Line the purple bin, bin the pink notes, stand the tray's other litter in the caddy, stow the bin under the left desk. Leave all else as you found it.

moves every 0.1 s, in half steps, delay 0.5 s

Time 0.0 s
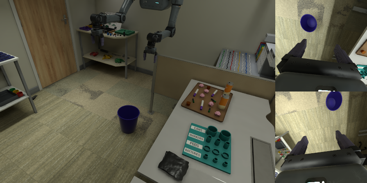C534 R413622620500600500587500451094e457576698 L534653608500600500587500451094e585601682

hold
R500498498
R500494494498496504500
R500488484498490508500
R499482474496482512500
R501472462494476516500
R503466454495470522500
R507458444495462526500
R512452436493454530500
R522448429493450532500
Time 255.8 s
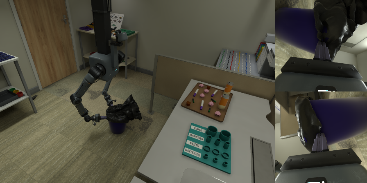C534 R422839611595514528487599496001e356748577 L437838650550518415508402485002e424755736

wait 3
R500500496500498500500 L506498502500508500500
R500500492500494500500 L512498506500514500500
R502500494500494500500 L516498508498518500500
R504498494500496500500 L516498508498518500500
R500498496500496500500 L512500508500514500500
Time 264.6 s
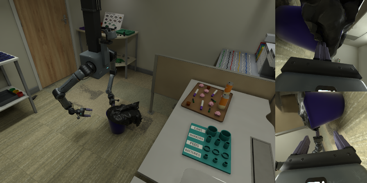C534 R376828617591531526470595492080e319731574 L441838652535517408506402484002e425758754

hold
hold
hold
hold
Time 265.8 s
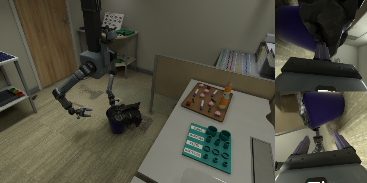C534 R376828617591531526470595492080e319731574 L441838652535517408506402484002e425758754

hold
hold
hold
hold
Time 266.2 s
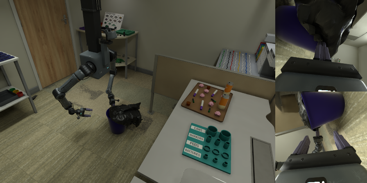C534 R376828617591531526470595492080e319731574 L441838652535517408506402484002e425758754

hold
hold
hold
hold
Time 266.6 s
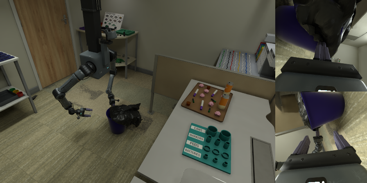C534 R376828617591531526470595492080e319731574 L441838652535517408506402484002e425758754

hold
hold
hold
hold
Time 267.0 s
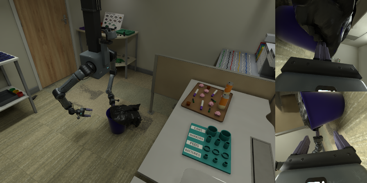C534 R376828617591531526470595492080e319731574 L441838652535517408506402484002e425758754

hold
hold
hold
hold
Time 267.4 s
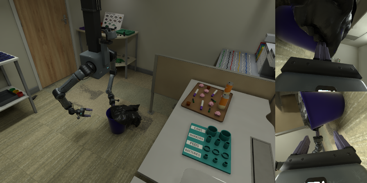C534 R376828617591531526470595492080e319731574 L441838652535517408506402484002e425758754

hold
hold
hold
hold
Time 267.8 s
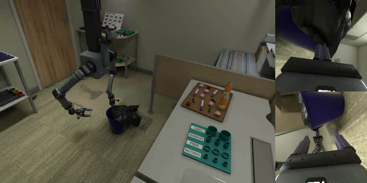C534 R376828617591531526470595492080e319731574 L441838652535517408506402484002e425758754

hold
hold
hold
hold
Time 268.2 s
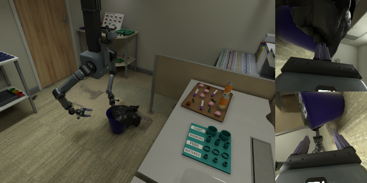C534 R376828617591531526470595492080e319731574 L441838652535517408506402484002e425758754

hold
hold
hold
hold
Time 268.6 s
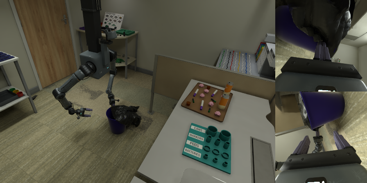C534 R376828617591531526470595492080e319731574 L441838652535517408506402484002e425758754

hold
hold
hold
hold
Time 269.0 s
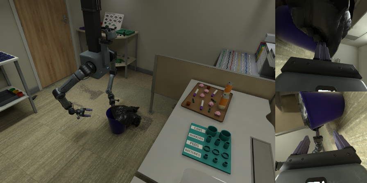C534 R376828617591531526470595492080e319731574 L441838652535517408506402484002e425758754

hold
hold
hold
hold
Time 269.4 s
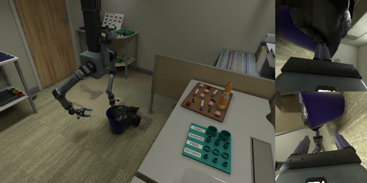C534 R376828617591531526470595492080e319731574 L441838652535517408506402484002e425758754

hold
hold
hold
hold
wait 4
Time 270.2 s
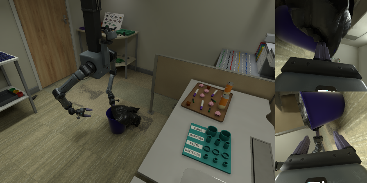C534 R376828617591531526470595492080e319731574 L441838652535517408506402484002e425758754

hold
hold
hold
hold
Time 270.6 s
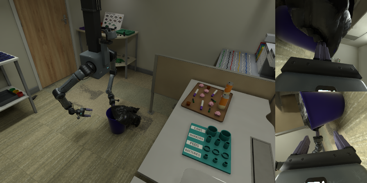C534 R376828617591531526470595492080e319731574 L441838652535517408506402484002e425758754

hold
hold
hold
hold
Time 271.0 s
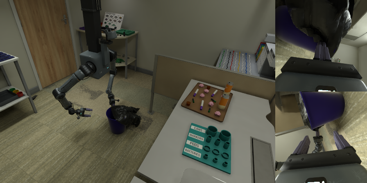C534 R376828617591531526470595492080e319731574 L441838652535517408506402484002e425758754

hold
L502500504 B500499500
L502500506 B500497500
L504500508 B500495500
L504500510 B500493500
L504500512 B500492500
L506500516 B500491500
L508500520 B500489500
L509500524 B500488500
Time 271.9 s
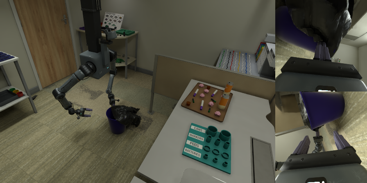C534 R376828616591531526470595492080e319731573 L441838653535517408506402484002e425757754

L509500524 B500487500
L511500524 B500486500
L511500526 B500485500
L511500528 B500484500
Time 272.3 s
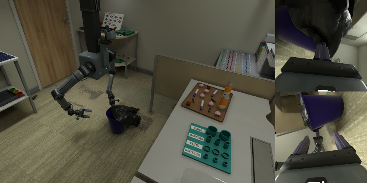C534 R375828613591531526470595492080e318731570 L441838652535517408506402484002e425756753

L511500530 B500484500
L513500530 B500484500
L513500530 B500484500
L513500528 B500484500
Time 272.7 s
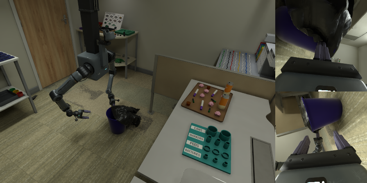C534 R372828607591531526470595492080e315731563 L441838652535517408506402484002e423754750

L513500528 B500484500
L513500528 B500485500
L511500526 B500486500
L511500526 B500487500
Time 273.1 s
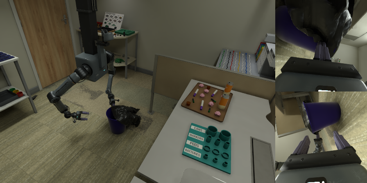C534 R369828600591531526470595492080e312731557 L441838652535517408506402484002e421752746

L509500524 B500488500
L509500522 B500489500
L506500518 B500490500
L506500514 B500491500
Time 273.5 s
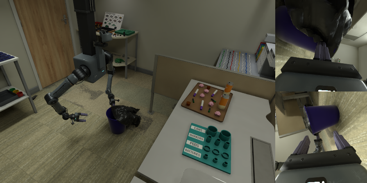C534 R367828594591531526470595492080e310731550 L441838652535517408506402484002e420751743

L506500512 B500493500
L504500510 B500495500
L504500508 B500497500
hold
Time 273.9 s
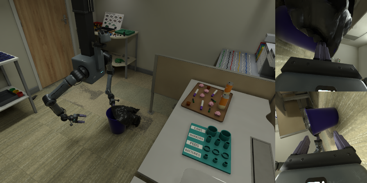C534 R365828589591531526470595492080e308731546 L441838652535517408506402484002e418749740

hold
L500498502
hold
hold
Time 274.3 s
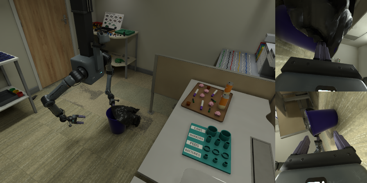C534 R364828586591531526470595492080e307731544 L440838652535517408506402484002e417749738

hold
hold
hold
R540482513498498504465
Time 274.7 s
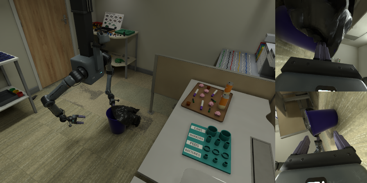C534 R364828587591531526470595492080e307731544 L441838652535517408506402484002e417749738

R579462524496498510500
R595452526496496512500
R593454528496496512500
R593458530496496512500 L502500500
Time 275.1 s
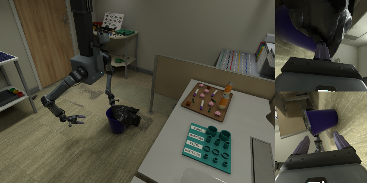C534 R364828587591531526470595492080e307731544 L441838652535517408506402484002e417749738

R591464532496496512500
R593470534496496512500
R597478532496496512500
R603488530496496512500
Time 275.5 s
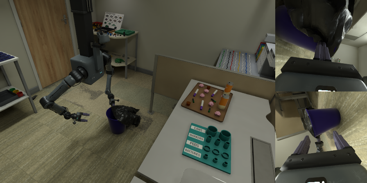C534 R380821591588538527463592489063e311728532 L441838652535517408506402484002e417749738

R603496530496496512500
R601502532496498512500
R595506532496498510500
R575506524496498508500
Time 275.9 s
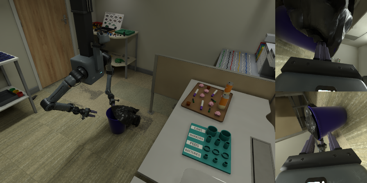C534 R400813598584547528455588485045e316732529 L441838652535517408506402484002e417749738

R548504515498498506500
R524502505
R510500500
hold
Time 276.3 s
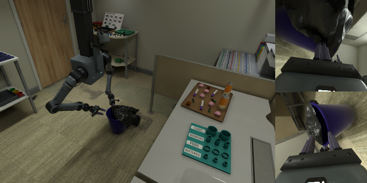C534 R423813605578555528448583482045e325743535 L441838652535517408506402484002e417749738

hold
hold
hold
hold
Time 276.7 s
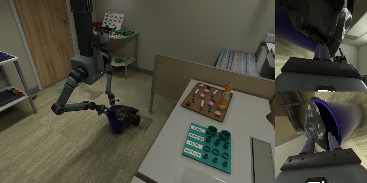C534 R432814608576558528445581480045e329747537 L441838652535517408506402484002e417749738

hold
hold
hold
hold
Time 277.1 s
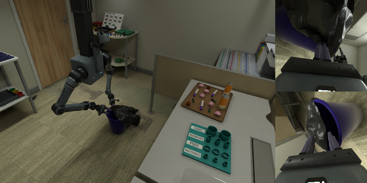C534 R433813608576558528445581480045e329748538 L441838652535517408506402484002e417749738

hold
hold
hold
hold
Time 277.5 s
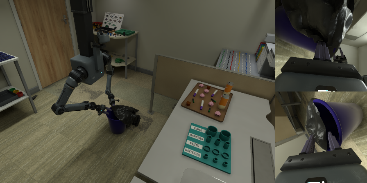C534 R432813608576558528445581480045e329748538 L441838652535517408506402484002e417749738

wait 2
R520510502498512508495
R538520501496526514500
R544524505496532514500
R544526505498532514500
R544530501498530514500
R544534499496526514500
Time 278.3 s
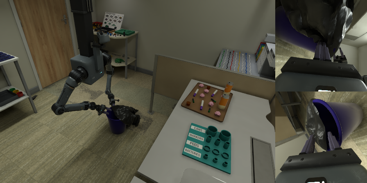C534 R433814608576559527444581480045e329749540 L441838652535517408506402484002e417749738

R538536497496518510500
R534534499498510506500
R530534497
R524534499
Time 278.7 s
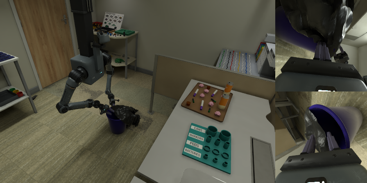C534 R443819609573568509433574493040e334758558 L441838653535518408506402484002e417749738

R518528500
R512520500
R508510500
R506504500
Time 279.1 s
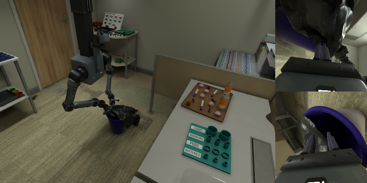C534 R451827609569572499428569500040e342762566 L441838652535517408506402484002e417749738

hold
hold
R498500500500500500460
hold
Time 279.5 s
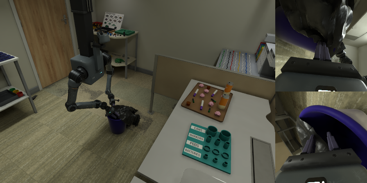C534 R455832608569572499428569500040e345763568 L441838652535517408506402484002e417749738

hold
hold
hold
hold
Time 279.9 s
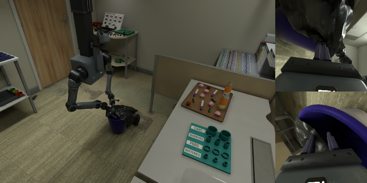C534 R455833608569572499428569500040e346763568 L441838652535517408506402484002e417749738

hold
hold
R500498500
R498484500
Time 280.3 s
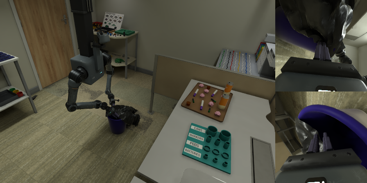C534 R455833608569572499428569500003e346763568 L441838652535517408506402484002e417749738

R494468500
R492462500
R492464500
R494470500
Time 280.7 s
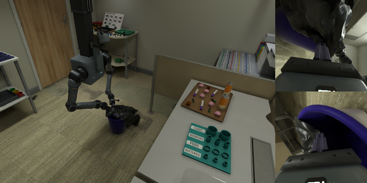C534 R455833608569572499428569500001e346763568 L441838652535517408506402484002e417749738

R496480500
R498488500
R500494500
hold
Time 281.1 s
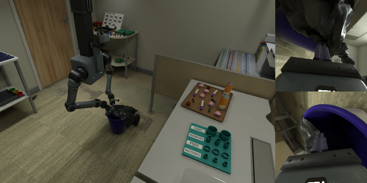C534 R454826608569572499428569500001e343762566 L441838652535517408506402484002e417749738

hold
hold
hold
hold
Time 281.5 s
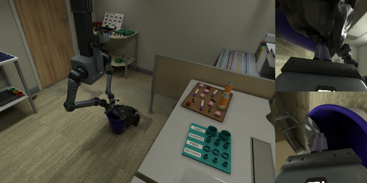C534 R453822608569572499428569500001e342762566 L441838652535517408506402484002e417749738

hold
R486498490502488490500 L496496500502498500500
R470496481504474482500 L492490500504494502500
R459496475503468478500 L486490494504492504500
R457496475505468478500 L484492492504490502500
R458496483505470478500 L488492496504490502500
R458498489506474480500 L492490500504490502500
R456500495508478480500 L492492502504490502500
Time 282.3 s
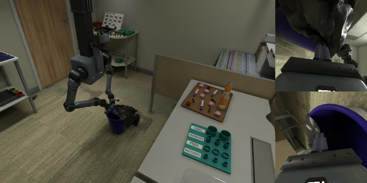C534 R452822608572569504431572496001e338759558 L441837653536519409506402482002e417748740

R454500497508480480500 L490494500502490502500
R450502499506484482500 L486496494502490500500
R448504499506486484500 L486496492502490500500
R450502503508488484500 L488496492502490502500
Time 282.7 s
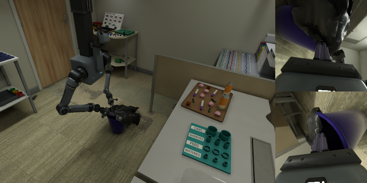C534 R442821602579556523446583485001e333751540 L437835651542522412510403480002e414746741

R454502505508488484500 L492498496502492502500
R462502505506490488500 L494498500
R474502505504494492500 L496498500500496500500
R486502502502496494500
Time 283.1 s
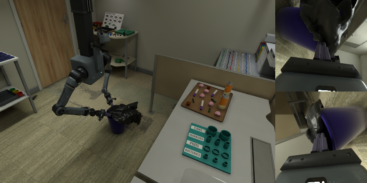C534 R432821602582543537460590483001e330746533 L435834651548525416512403478002e410746741

R494500500
R498500500 L498500500
hold
hold
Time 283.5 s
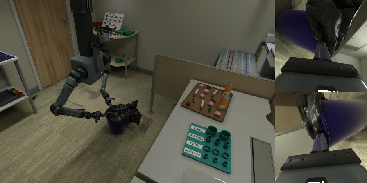C534 R423821603583533545471594484001e328744532 L434834650552526419514403478002e407746740

hold
hold
R500500498
hold
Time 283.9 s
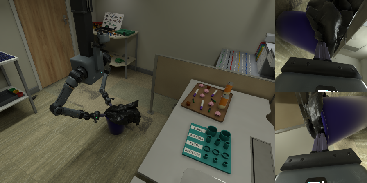C534 R421822603583531547473595485001e328744532 L433833650553526419514403478002e407747740

hold
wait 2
R486496492502500496500 L492500496500496500500
R472494483504500494500 L484500492500494500500
R463496479506500492500 L478500489500494500500
